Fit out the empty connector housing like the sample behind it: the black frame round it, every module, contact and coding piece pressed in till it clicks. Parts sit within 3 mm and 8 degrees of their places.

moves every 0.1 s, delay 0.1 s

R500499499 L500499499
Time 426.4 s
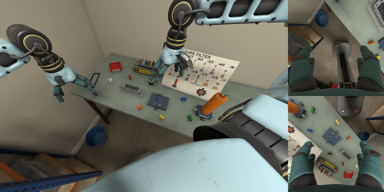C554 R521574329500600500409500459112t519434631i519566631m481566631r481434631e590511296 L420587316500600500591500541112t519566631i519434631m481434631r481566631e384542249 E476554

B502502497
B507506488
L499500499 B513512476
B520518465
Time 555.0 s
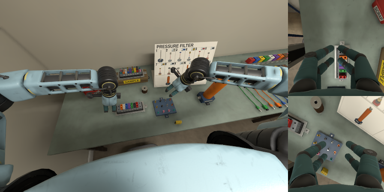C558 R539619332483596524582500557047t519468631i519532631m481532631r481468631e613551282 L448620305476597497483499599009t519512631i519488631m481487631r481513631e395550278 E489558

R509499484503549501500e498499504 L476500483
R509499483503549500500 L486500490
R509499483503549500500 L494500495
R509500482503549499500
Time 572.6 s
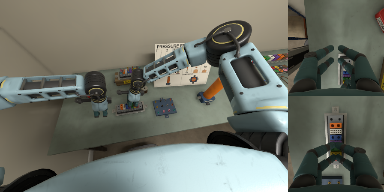C558 R476635318476597495482500598000t519491629i519506628m481507629r481492629e555541316 L441620299476597496483500599009t519512631i519488631m481487631r481512631e387548270 E489558

hold
R501503499
R501503499
R501505499
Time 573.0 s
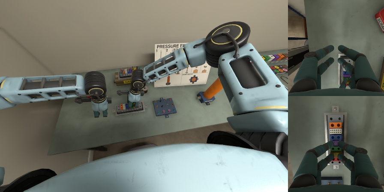C558 R476636318475597495482500598008t519488631i519512631m481511631r481488631e554542316 L441620299476597496483500599009t519512631i519488631m481487631r481512631e387548271 E489558

R501506499m500502500
R500508499
R500510499m500502501
R500511499m500503502
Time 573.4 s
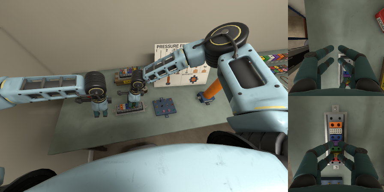C558 R476637319476597496482500598009t519488631i519512631m481511630r481487630e554542316 L441620299476597496483500599009t519512631i519488631m481487631r481512631e387548271 E489558

R500513500r500500501
R500514500
Rm500503502
R501510499r500499502
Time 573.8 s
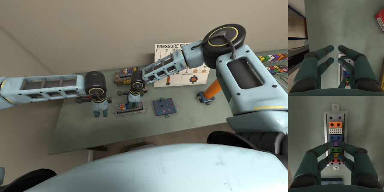C558 R476638319476597496482500598009t519488631i519512631m481511630r481488630e553543317 L441620299476597496483500599009t519512631i519488631m481487631r481512631e387548271 E489558

Rm500504503
hold
hold
L499489500
Rm500505503 L497478500
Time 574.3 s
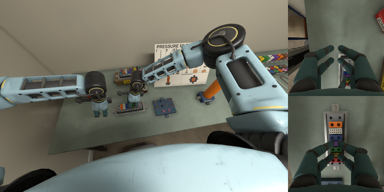C558 R476638319477597496482500598009t519488631i519512631m481511630r481488630e553543317 L441619300476597496483500599009t519512631i519488631m481487631r481512631e387548272 E489558

R501507499r500498503 L488465498
R501503499 L478459496
R501499499 L464465493
R502495499t500498500i500502500m500507503r500495502 L453476491
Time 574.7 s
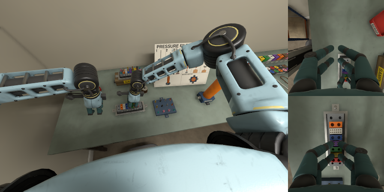C558 R476638319477597496482500598009t519488631i519512631m481512631r481489631e553543316 L436609299476597497483499599009t519512631i519488631m481487631r481512631e384545267 E489558

R507489500500502501500m500508502 L450487490
R515483502500504500500i500502500r500495501 L454494490
R532484507501512497500m500500499r500499499 L464497491
R549491512500519494500m500497498r500501498 L475499492
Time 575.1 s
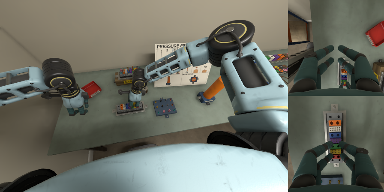C558 R479634319476597496485500599012t519486631i519514631m481519633r481484633e556541315 L421605295476597496483500599009t519512631i519488631m481487631r481512631e376544252 E489558

R560497515500527492500m500496498e540493493 L486500495
R564500518499531491500e544504492 L494500498
R564501518498534490500e546508490
R564502518498535490500e545513488
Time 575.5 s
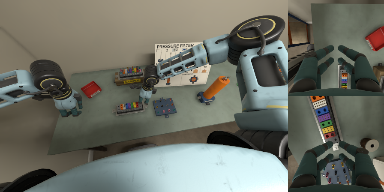C558 R497633325484599502513500599013t519486631i519514631m481515631r481486631e568538314 L416605294476597496483500599009t519512631i519488631m481487631r481512631e373545245 E489558

R566502518497534490500e541511486
R566503517496532490500e540511484
R562506516496528492500e535513484
R554511513497522493500e529516486
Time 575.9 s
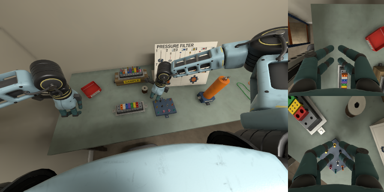C558 R517633331495600502548501588013t519486631i519514631m481515631r481486631e583541309 L416605294476597496483500599009t519512631i519488631m481487631r481512631e372545245 E489558

R539516509498514495500e516512492
R524518505499508497500e507511497
R512514503
hold
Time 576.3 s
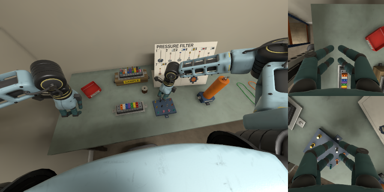C558 R529639334500600500562500578013t519486631i519515631m481515631r481486631e590546305 L416605294476597496483500599009t519512631i519488631m481487631r481512631e372545245 E489558

hold
R500500499
hold
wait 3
L501499499
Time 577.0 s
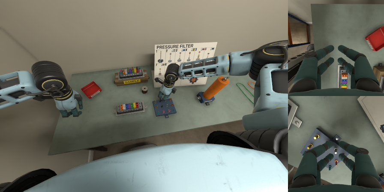C558 R530641334500600500562500578013t519486631i519515631m481515631r481486631e590547306 L416606294476597496483500599009t519512631i519488631m481487631r481512631e372546245 E489558

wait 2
R500506499e499507501
R500512499e500515501
R500515499
R500515498
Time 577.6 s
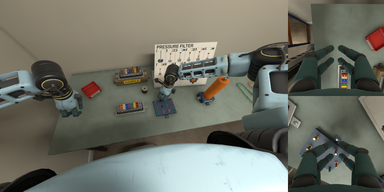C558 R530642335500600500562500578013t519486631i519515631m481515631r481486631e590548306 L416605294476597496483500599009t519512631i519488631m481487631r481512631e372545246 E489558

R500513499500500500500
R500510499
R500507499
hold
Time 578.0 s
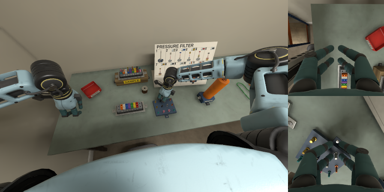C558 R530646334500600500562500578013t519486631i519515631m481515631r481486631e589552306 L416605294476597496483500599009t519512631i519488631m481487631r481512631e372545245 E489558

hold
R501500499
R501500499t500506500i500495500m500494500r500505500
hold
Rt500506500i500495500m500494500
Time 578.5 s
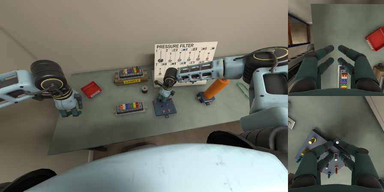C558 R530647334500600500562500578008t519488631i519513631m481513631r481487631e589552306 L416605294476597496483500599009t519512631i519488631m481487631r481512631e372545246 E489558

Rt500506500i500495500m500494500r500505500
Ri500495500m500499500r500500499
Rt500501499i500499499m500497498r500502499
Rt500503498i500495497m500492496r500507497
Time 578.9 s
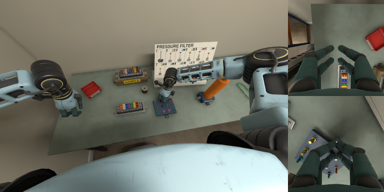C558 R530647334500600500562500578000t519494632i519508632m481510632r481489631e589552306 L416605294476597496483500599009t519512631i519488631m481487631r481512631e372545246 E489558

R500496499m500493497r500507498
R500492499t500506497i500490495m500488495r500512495
R500487499t500502499i500496499m500494498r500506498
R500483499
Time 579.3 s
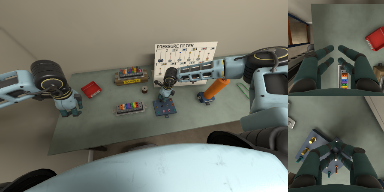C558 R530646334500600500562500578000t519495630i519507630m481509631r481490631e590551306 L416605294476597496483500599009t519512631i519488631m481487631r481512631e372545245 E489558

R497475498i500497499
R491469496500502500500
R473468492500505500500
R454473487500510500500e471489516
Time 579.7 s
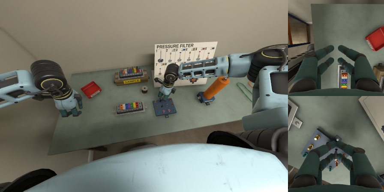C558 R529639334500600500563500578000t519494631i519507631m481510631r481489631e591549305 L416605294476597496483500599009t519512631i519488631m481487631r481512631e372545245 E489558

R438482484499515500500e455493523
R430491482500519500500e446496524
R428496481500522500500
R429499481500524500500
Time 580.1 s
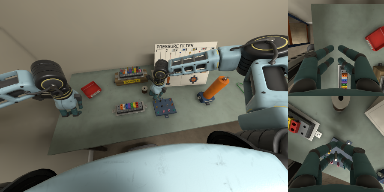C558 R509632329500600500575500566000t519494631i519507631m481510631r481489631e575546313 L416605294475597496483500599009t519512631i519488631m481487631r481512631e372545246 E489558

R430499480500524501500
R429499480500524501500
R429499480500524501500
R430499480500523501500
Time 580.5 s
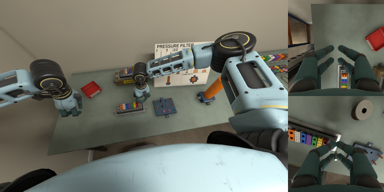C558 R489632324501600500588499547000t519494631i519507631m481510631r481489631e560547316 L416604294476597496483500599009t519512631i519488631m481487631r481512631e373545245 E489558

R435499481501519501500
R443500483501515501500
R456500487501510501500
R469500490500507501500
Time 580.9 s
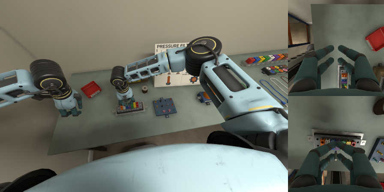C558 R468632318501600500597499526000t519494631i519507631m481510631r481489631e540551315 L416604294476597496483500599009t519512631i519488631m481487631r481512631e373545245 E489558

R483499495
R492499497
hold
hold
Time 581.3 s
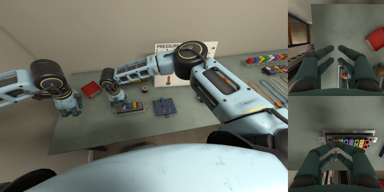C558 R459632316500600500598500520000t519494631i519507631m481510631r481489631e532552313 L416604294476597496483500599009t519512631i519488631m481487631r481512631e373545246 E489558

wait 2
Rt500501499
R502499499
R503499499
hold
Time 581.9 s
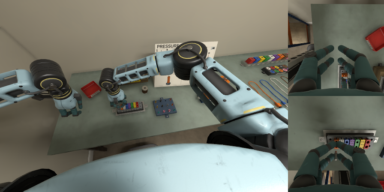C558 R459632315500600500598500520000t519494630i519507630m481510631r481489631e532552313 L416604294476597496483500599009t519512631i519488631m481487631r481512631e373545246 E489558

hold
hold
hold
R500500504
R499502507
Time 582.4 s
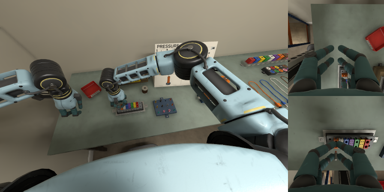C558 R459632316500600500598500520000t519494630i519507630m481510631r481489631e533552313 L416604294476597496483500599009t519512631i519488631m481487631r481512631e373545246 E489558

R499504507
R500506505t500503500
R501506502
R501505500t500503499
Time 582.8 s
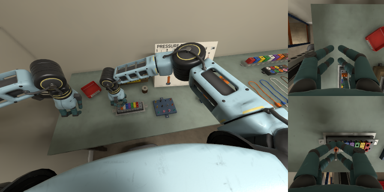C558 R459633318500600499598500520000t519494631i519507630m481510631r481489631e532553312 L416604294476597496483500599009t519512631i519488631m481487631r481512631e373545246 E489558

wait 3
Rt500502499
hold
hold
R501500499
R501501499
R501502499
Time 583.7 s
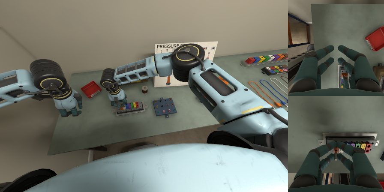C558 R459634318500600500598500520000t519494631i519507631m481510631r481489631e532554312 L416604294476597496483500599009t519512631i519488631m481487631r481512631e373545246 E489558

R502502499
R502502499
R502503499
R501503499
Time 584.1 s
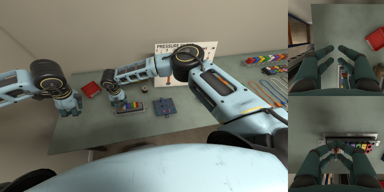C558 R459635318500600500598500520000t519494631i519507631m481510631r481489631e531554312 L416604294476597496483500599009t519512631i519488631m481487631r481512631e373545246 E489558

R501504499
hold
hold
Rt500501499
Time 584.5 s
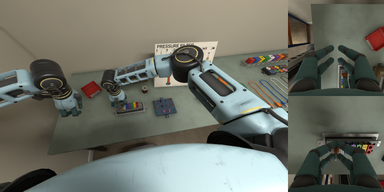C558 R459636318500600500598500520000t519494631i519507631m481509631r481489631e531555312 L416604294476597496483500599009t519512631i519488631m481487631r481512631e373545246 E489558

hold
hold
R501502500
R501503500
R501504500
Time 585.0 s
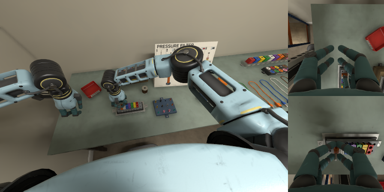C558 R459636318500600499598500520000t519494630i519507630m481509631r481489631e531555312 L416604294476597496483500599009t519512631i519488631m481487631r481512631e373545246 E489558

R501505499
Rt500502500
hold
R502501500t500503499
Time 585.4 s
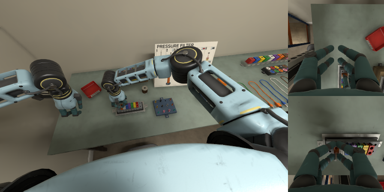C558 R459637318500600499598500520000t519494631i519507630m481509631r481489631e531556312 L416604294476597496483500599009t519512631i519488631m481487631r481512631e373545246 E489558

R502499500
R501497500m500494498
R501496500
hold
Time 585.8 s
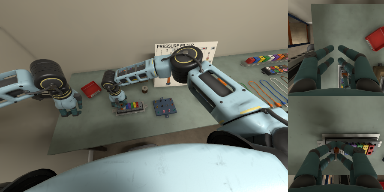C558 R459637318500600499598500520000t519494630i519507630m481509631r481489631e531556312 L416604294476597496483500599009t519512631i519488631m481487631r481512631e373545246 E489558

hold
Rt500502499
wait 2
Rt500501500i500498499m500495498r500505498
Rt500496500i500503500m500499499r500501499
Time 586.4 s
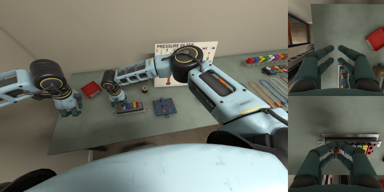C558 R459637318500600500598500520000t519494630i519507630m481510632r481489631e531555312 L416604294476597496483500599009t519512631i519488631m481487631r481512631e373545245 E489558

Rt500492500i500507500m500504499r500497499
Rt500491500i500508500m500506499r500496499
Ri500506501r500496500
hold
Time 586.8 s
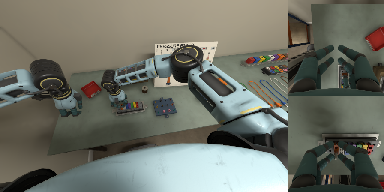C558 R459636318500600500598500520013t519485631i519514631m481514631r481486631e531555312 L416604294476597496483500599009t519512631i519488631m481487631r481512631e373545246 E489558

hold
hold
R501486499t500502500i500496499m500497499r500503499
R504473499t500505498i500491497m500491497r500509497
R518464501500502500500t500502500i500496499m500497500r500504499
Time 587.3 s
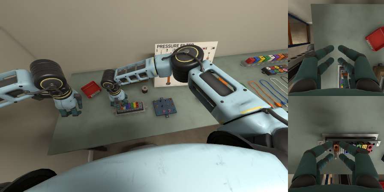C558 R459633318500600500598500520010t519486630i519512630m481513630r481487630e532553312 L416604294476597496483500599009t519512631i519488631m481487631r481512631e373545245 E489558

R536466502500505500500t500499501i500502501m500501501r500498501
R557476505500509500500m500504502e554475510
R571487506500512500500i500504501e565480507 Le500496501
R579494507500515500500
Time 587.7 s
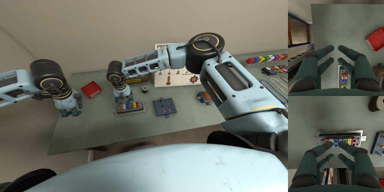C558 R470625319499600500599500514011t519486631i519513631m481513631r481487631e542548315 L416604294476597496483500599009t519512631i519488631m481487631r481512631e373545246 E489558

R582498506499517499500
R583499506499518499500
R583500505499519499500
R583501505499519499500
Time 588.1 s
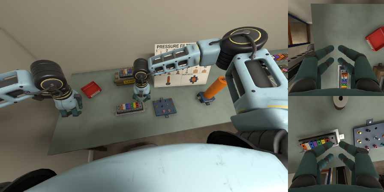C558 R499624322499600500600501493013t519485631i519514631m481514631r481486631e571543314 L416605294476597496483500599009t519512631i519488631m481487631r481512631e373545245 E489558

R583503505500518499500e569498470
R581509505500516499500
R577517505500514499500
R563528503499511499500
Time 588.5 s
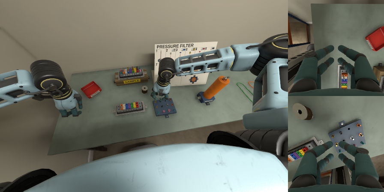C558 R521626325499600501597501477013t519485631i519514631m481514631r481486631e588543306 L416605294476597496483500599009t519512631i519488631m481487631r481512631e372545245 E489558

R548536502499508499500
R530535501
R516530500
R507519499
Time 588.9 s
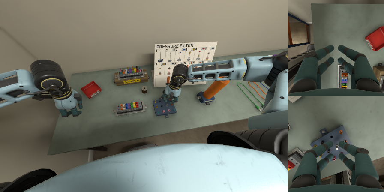C558 R536636326500600500595500468013t519485631i519514631m481514631r481486631e599548298 L416605294476597496483500599009t519512631i519488631m481487631r481512631e372545246 E489558

L500500499
R501503499
hold
hold
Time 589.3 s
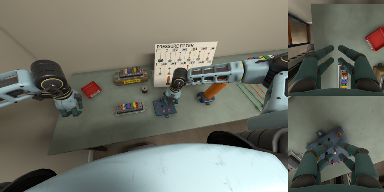C558 R537640326500600500595500468013t519485631i519514631m481514631r481486631e600549298 L416605294476597496483500599009t519512631i519488631m481487631r481512631e372545246 E489558

hold
hold
R499499499
hold
R499499499
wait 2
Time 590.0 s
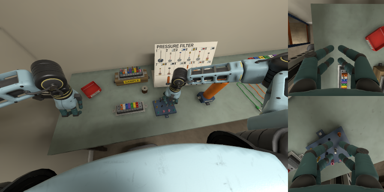C558 R537640326500600500595500468013t519485631i519514631m481514631r481486631e599549299 L416605294476597496483500599009t519512631i519488631m481487631r481512631e372545246 E489558

R500505500
R499511500
R499515500
R500516499
R500513499
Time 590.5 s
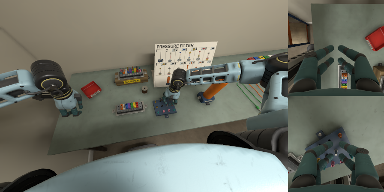C558 R536643326500600500595500468013t519485631i519514631m481514631r481486631e598551300 L416605294476597496483500599009t519512631i519488631m481487631r481512631e372545246 E489558

R501510499
R500506498
Rt500506500i500495500m500495500r500505500
R500501499
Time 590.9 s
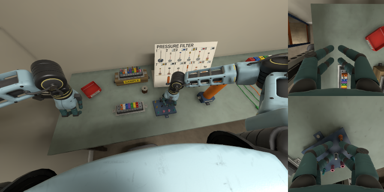C558 R536646326500600500595500468013t519485631i519514631m481514631r481486631e597552300 L416605294476597496483500599009t519512631i519488631m481487631r481512631e372545246 E489558

Rt500506500i500495500m500495500r500505500
Rt500506500i500495500m500495500r500505500
Rt500505500i500495500m500500499r500500499
Rt500502500i500497500m500498499r500502499
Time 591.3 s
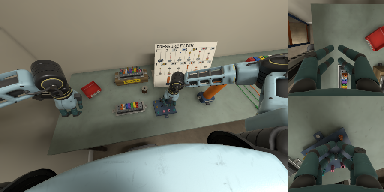C558 R536646326500600500595500468001t519492631i519509631m481511632r481489632e597552300 L416605294476597496483500599009t519512631i519488631m481487631r481512631e372545246 E489558

Rt500503498i500495498m500493497r500507497
R500497499e498496502
R500493499
R500488499
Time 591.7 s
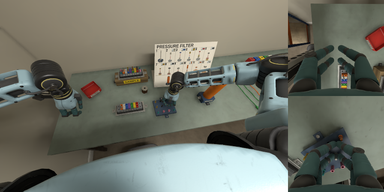C558 R536646326500600500595500468000t519494631i519507631m481510631r481490631e597551301 L416605294476597496483500599009t519512631i519488631m481487631r481512631e372545246 E489558

R500483499i500497498
R500473499
R498463499
R487450498500499500500t500502499
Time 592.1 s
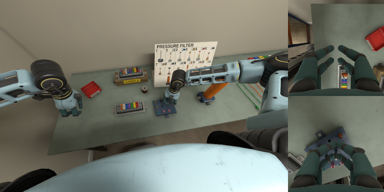C558 R536640326500600500595500468000t519494631i519507631m481510631r481490631e599548299 L416605294476597496483500599009t519512631i519488631m481487631r481512631e372545246 E489558

R473443496500497500500
R452450494500494500500e473478520
R434464492500491500500e453481532
R422480490500489500500e437487538
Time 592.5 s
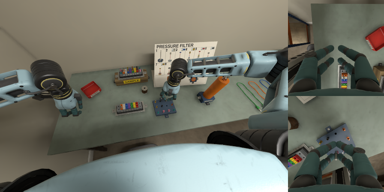C558 R527624325500600501596500472000t519494631i519507631m481510631r481490631e593542303 L416605294475597496483500599009t519512631i519488631m481487631r481512631e372545246 E489558

R416491489500487500500e428493536
R414496489500486500500
R413499488500485501500
R413499488500484501500
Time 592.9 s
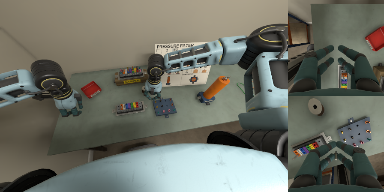C558 R504620323501600500599499484000t519494631i519507631m481510631r481490631e576540312 L416605294475597496483500599009t519512631i519488631m481487631r481512631e373544246 E489558

R413500488500484501500
R413501488500485501500
R415504488500487502500
R426513489500490502500
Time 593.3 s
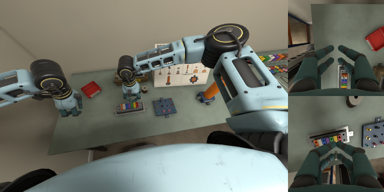C558 R473620319502600500600498503000t519494631i519507631m481510631r481490631e543544315 L416605294475597496483500599009t519512631i519488631m481487631r481512631e373544246 E489558

R441521491500493502500
R462526494
R480526497
R492518499
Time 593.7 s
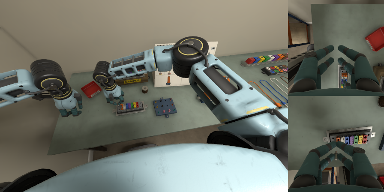C558 R455626316501600499599499511000t519494631i519507631m481510631r481490631e528551311 L416605294476597496483500599009t519512631i519488631m481487631r481512631e373544246 E489558

R498510500501499501500
hold
hold
hold
